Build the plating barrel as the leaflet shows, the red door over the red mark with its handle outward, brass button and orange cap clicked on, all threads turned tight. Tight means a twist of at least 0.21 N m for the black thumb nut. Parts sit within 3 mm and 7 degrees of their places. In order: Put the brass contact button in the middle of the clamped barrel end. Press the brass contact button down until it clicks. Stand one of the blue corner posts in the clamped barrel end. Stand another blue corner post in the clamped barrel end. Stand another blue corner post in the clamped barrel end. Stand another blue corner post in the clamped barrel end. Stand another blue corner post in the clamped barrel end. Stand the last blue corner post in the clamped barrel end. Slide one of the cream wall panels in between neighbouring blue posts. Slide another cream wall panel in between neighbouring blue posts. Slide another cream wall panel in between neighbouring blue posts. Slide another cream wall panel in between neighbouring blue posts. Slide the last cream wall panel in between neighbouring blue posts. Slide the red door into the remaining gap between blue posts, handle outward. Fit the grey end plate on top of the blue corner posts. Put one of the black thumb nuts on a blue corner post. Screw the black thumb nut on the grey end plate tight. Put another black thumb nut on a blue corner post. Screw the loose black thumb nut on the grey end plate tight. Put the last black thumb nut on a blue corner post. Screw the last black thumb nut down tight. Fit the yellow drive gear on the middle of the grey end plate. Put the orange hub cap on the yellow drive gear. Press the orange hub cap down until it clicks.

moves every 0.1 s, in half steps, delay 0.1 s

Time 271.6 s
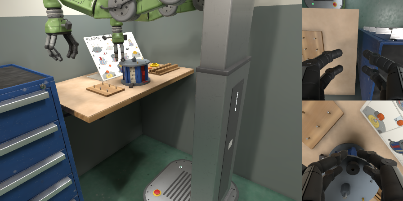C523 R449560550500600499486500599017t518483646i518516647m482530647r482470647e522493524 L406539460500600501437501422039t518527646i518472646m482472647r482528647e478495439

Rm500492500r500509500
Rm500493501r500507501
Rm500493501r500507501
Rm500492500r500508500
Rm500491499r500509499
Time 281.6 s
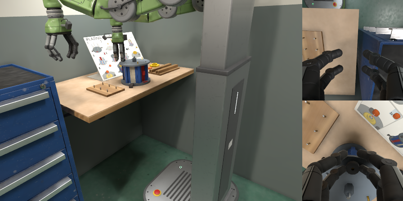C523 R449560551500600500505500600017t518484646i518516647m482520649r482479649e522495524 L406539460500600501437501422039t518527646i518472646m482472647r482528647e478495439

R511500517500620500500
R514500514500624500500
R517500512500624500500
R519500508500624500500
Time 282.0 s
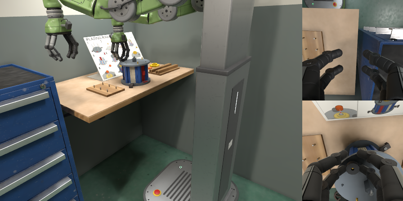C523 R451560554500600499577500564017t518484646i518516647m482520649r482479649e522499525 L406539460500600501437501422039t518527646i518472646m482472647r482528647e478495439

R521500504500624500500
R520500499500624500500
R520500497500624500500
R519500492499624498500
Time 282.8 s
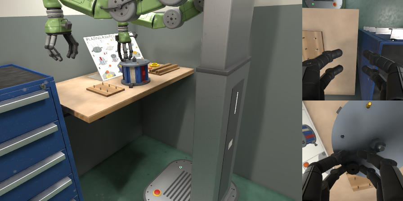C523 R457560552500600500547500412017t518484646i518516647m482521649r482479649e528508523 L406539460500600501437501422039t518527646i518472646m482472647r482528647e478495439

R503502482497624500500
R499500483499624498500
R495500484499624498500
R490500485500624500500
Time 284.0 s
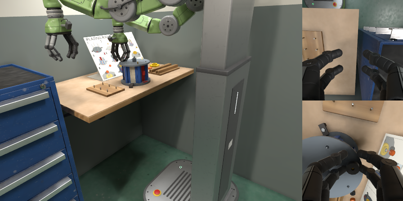C523 R451561547500600500417500555017t518484646i518516647m482520649r482479649e522516523 L406539460500600501437501422039t518527646i518472646m482472647r482528647e478495439

R498500504500540503500
R501500502
R503500500500502500500
hold
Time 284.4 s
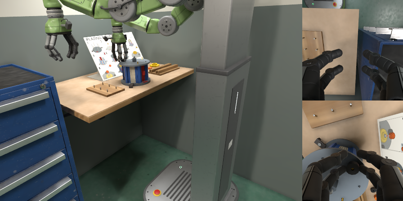C523 R450561548499600500440500580017t518484646i518516647m482520649r482479649e521516523 L406539460500600501437501422039t518527646i518472646m482472647r482528647e478495439

hold
Rm500508500r500491500
Rm500509500
hold
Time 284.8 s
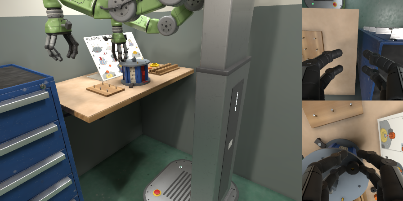C523 R450561548500600500440500580017t518484646i518516647m482522649r482477649e521516523 L406539460500600501437501422039t518527646i518472646m482472647r482528647e478495439

Rm500507499r500493499
Rm500503498r500498498
Rm500501498r500500498
hold
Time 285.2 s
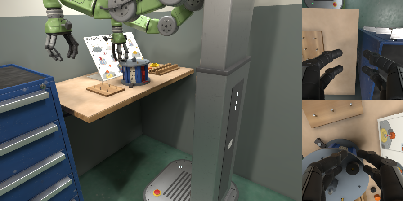C523 R450561548500600500440500580017t518483646i518516647m482530648r482470648e521516523 L406539460500600501437501422039t518527646i518472646m482472647r482528647e478495439

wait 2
R505494496500476500500
R508488494500446500500
R514490492500414500500
R519496492500392500500
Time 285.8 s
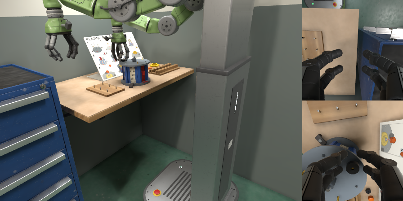C523 R450560547500600500427500568017t518483646i518516647m482529647r482471647e522515523 L406539460500600501437501422039t518527646i518472646m482472647r482528647e478495439

R521498494500380500500
R520498499500378500500
R520500502500378500500
R521500507500378500500
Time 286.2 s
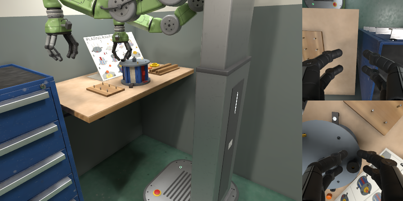C523 R454559546500600500400500493017t518483646i518516647m482529647r482471647e525515522 L406539460500600501437501422039t518527646i518472646m482472647r482528647e478495439

R518500509500376500500
R516498513500376500500
R513500516500378500500
R509500518501378502500
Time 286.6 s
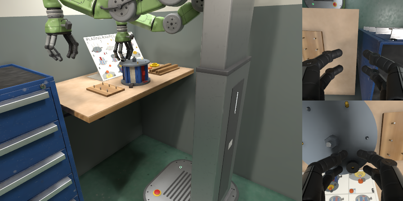C523 R457559548500600500441500419017t518483646i518516647m482529647r482471647e528513522 L406539460500600501437501422039t518527646i518472646m482472647r482528647e478495439

R504498517501378502500
R501498517500376500500
R498498517500376500500
R494498515500378500500
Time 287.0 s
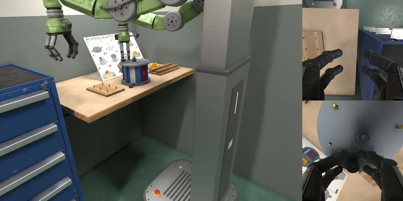C523 R458559551500600500525500403017t518483646i518516647m482529647r482471647e528510523 L406539460500600501437501422039t518527646i518472646m482472647r482528647e478495439

R490498513501378502500
R486498511501376502500
R485500507501378502500
R484498503501378502500
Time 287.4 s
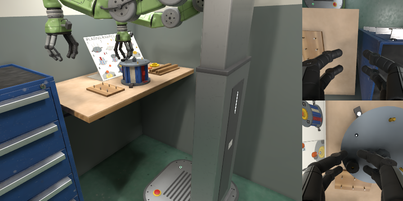C523 R455559554500600500591500458017t518483646i518516647m482529647r482471647e526506525 L406539460500600501437501422039t518527646i518472646m482472647r482528647e478495439

R483498498501378502500
R485498494500378500500
R487498490500376500500
R488500489500376503500
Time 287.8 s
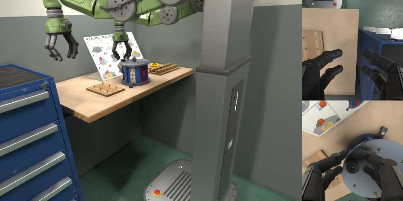C523 R451559554500600500591500542017t518483646i518516647m482529647r482471647e523502525 L406539460500600501437500422039t518527646i518472646m482472647r482528647e478495439

R492502486500378503500
R496504483500382500500
R499502486500402500500
R501504489500428500500
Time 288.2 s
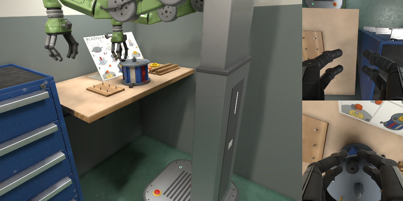C523 R449560552500600500526500597017t518483646i518516647m482529647r482471647e522499525 L406539460500600501437501422039t518527646i518472646m482472647r482528647e478495439

R502502493501460502500
R503500497
hold
Re497486503 Le498502501
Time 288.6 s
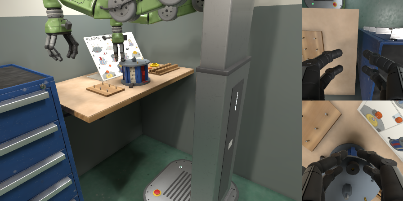C523 R449561550500600500492500600017t518483646i518516647m482529647r482471647e522498524 L406539460500600501437501422039t518527646i518472646m482472647r482528647e478495439

hold
hold
Rm500492499r500508499
Rm500493501r500507501
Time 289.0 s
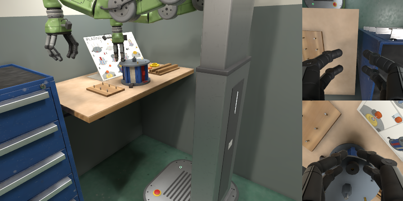C523 R449561550500600500492500600017t518483646i518516647m482529647r482471647e522496524 L406539460500600501437501422039t518527646i518472646m482472647r482528647e478495439

Rm500493501r500507501
Rm500493501r500507501
Rm500491499r500509499
Rm500490499r500510499
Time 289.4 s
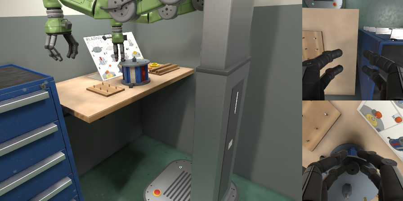C523 R449561550500600500492500600017t518483646i518516647m482522648r482478648e522496524 L406539460500600501437501422039t518527646i518472646m482472647r482528647e478495439

Rm500490498r500510498
Rm500490498r500510498
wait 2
R503500503498524501500
R503500507498554501500
R506500513500586500500
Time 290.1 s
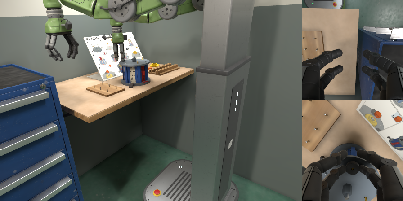C523 R449560550500600500498500600017t518484646i518516647m482520649r482479649e522497524 L406539460500600501437501422039t518527646i518472646m482472647r482528647e478495439

R508500517499608498500
R513500516500620500500
R516500513500624500500
R518500509500624500500
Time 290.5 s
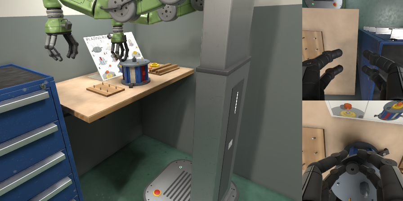C523 R450560553500600500564500577017t518484646i518516647m482520649r482479649e522499525 L406539460500600501437501422039t518527646i518472646m482472647r482528647e478495439

R519500508500624500500
R520500502500624500500
R520500499500624500500
R519500495499624498500
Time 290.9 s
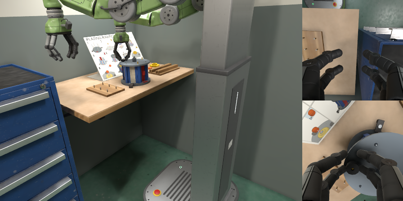C523 R453560555499600500600501499017t518484646i518516647m482520649r482479649e525504525 L406539460500600501437501422039t518527646i518472646m482472647r482528647e478495439

R518500491499624498500
R516500487500624500500
R513500484500624500500
R509500482499624498500
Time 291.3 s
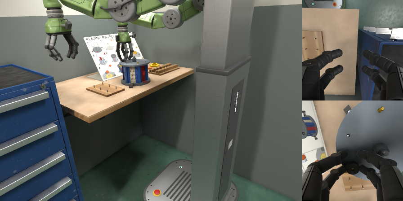C523 R457561553499600500562500422017t518484646i518516647m482521649r482480649e528508524 L406539460500600501437501422039t518527646i518472646m482472647r482528647e478495439

R505500483499624498500
R502500483499624498500
R496500483500624500500
R493500485500624500500
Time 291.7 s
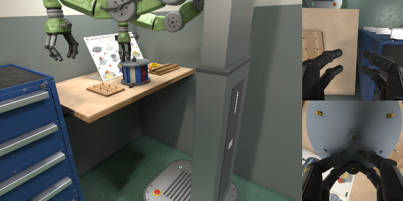C523 R458561549500600500479500402017t518484646i518516647m482521649r482480649e529512522 L406539460500600501437501422039t518527646i518472646m482472647r482528647e478495439

R492500486500624500500
R487500490497624500500
R485500494497624500500
R485500497500624500500
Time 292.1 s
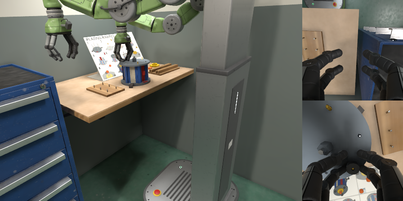C523 R455561546500600500411500454017t518484646i518516647m482521649r482480649e527514522 L406539460500600501437501422039t518527646i518472646m482472647r482528647e478495439

R484500500500624500500
R485500504500624500500
R486500508498620501500
R490500510498600501500
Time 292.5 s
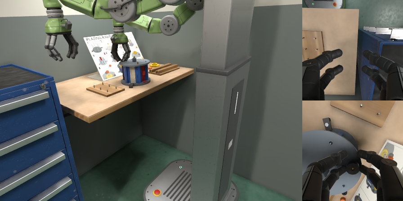C523 R452561546500600500408500540017t518484646i518516647m482521649r482480649e523515522 L406539460500600501437501422039t518527646i518472646m482472647r482528647e478495439

R493500508500572500500
R498500504500540500500
hold
hold
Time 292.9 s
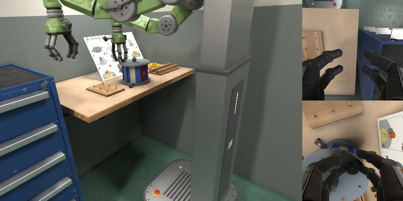C523 R450561548500600500443500582017t518484646i518516647m482520649r482479649e521515524 L406539460500600501437501422039t518527646i518472646m482472647r482528647e478495439

hold
Rm500509500r500491500
hold
hold
Rm500507499r500493499
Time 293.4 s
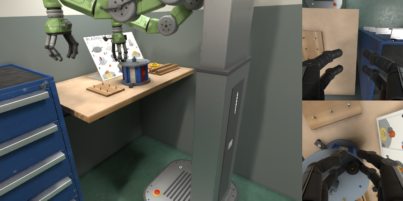C523 R450561548500600500443500582017t518484646i518516647m482525649r482475649e521515524 L406539460500600501437501422039t518527646i518472646m482472647r482528647e478495439

Rm500502498r500498498
Rr500500498
hold
hold
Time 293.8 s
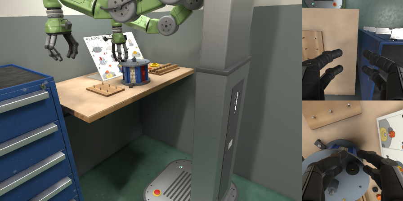C523 R450561548500600500443500582017t518483646i518516647m482529647r482471647e521516524 L406539460500600501437501422039t518527646i518472646m482472647r482528647e478495439

hold
R506496498500476500500
R508494494500448500500
R514496492500416500500
R518498491500394500500
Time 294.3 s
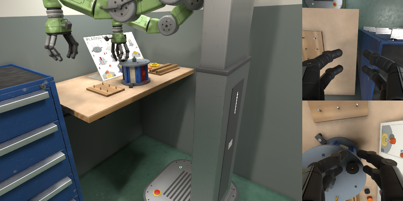C523 R450560547500600500425500566017t518483646i518516647m482529647r482471647e521515523 L406539460500600501437501422039t518527646i518472646m482472647r482528647e478495439

R519498495501382502500
R519500498501380502500
R520500502500380500500
R521500504499380498500
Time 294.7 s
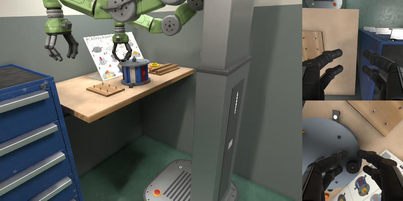C523 R454560546499600500401499489017t518483646i518516647m482529647r482471647e525515522 L406539460500600501437501422039t518527646i518472646m482472647r482528647e478495439

R519498508500378500500
R517500512500378500500
R513498516500380500500
R510500515500380500500
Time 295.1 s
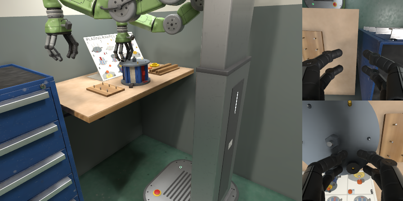C523 R457560548500600499444499417017t518483646i518516647m482529647r482471647e528514522 L406539460500600501437501422039t518527646i518472646m482472647r482528647e478495439

R505500516501380502500
R502498519501378502500
R499498518501378502500
R495498517500380500500
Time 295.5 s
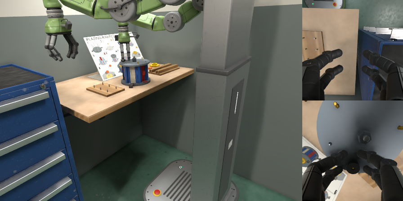C523 R458560552500600499527500404017t518483646i518516647m482529647r482471647e528511523 L406539460500600501437501422039t518527646i518472646m482472647r482528647e478495439

R490498513500380500500
R488498510501380502500
R488500507501378502500
R485498504501378502500
